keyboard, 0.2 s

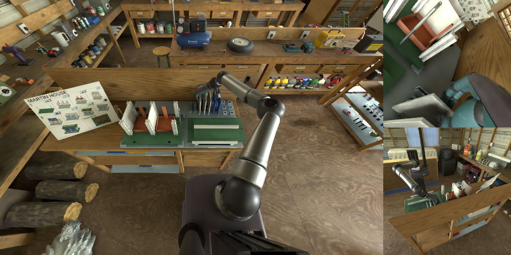R 62 659 702, -5 96 26, -100 -5 -1, 13, tips 15 33 124, 24 61 126, 7 61 125, -10 40 66, -21 39 60. Base. Head 0 56. Camera 808, 0 83 56, 100 0 0

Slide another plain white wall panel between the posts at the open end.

> x10 thumb 0 1 0 index 0 -2 0 middle -1 -1 0
